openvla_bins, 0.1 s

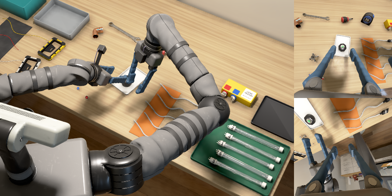R -41 -48 1741, -34 74 58, 62 64 -46, 40. L -116 -89 1868, 47 -1 88, 75 54 -39, 50. Camera 1564, 0 -59 -81

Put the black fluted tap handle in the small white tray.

done
